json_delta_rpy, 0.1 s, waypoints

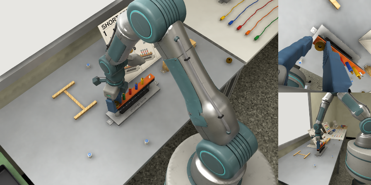R 499 34 100, 1 0 -100, 47 -88 0, 34. Camera -98 416 1187, 43 -36 -82, -64 -77 0

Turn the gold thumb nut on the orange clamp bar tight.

{"arm": {"position": {"x": 0.5, "y": 1.2, "z": 0.1}, "rotation": {"roll": 0.0, "pitch": 0.1, "yaw": 2.1}, "grip": 0.35}}
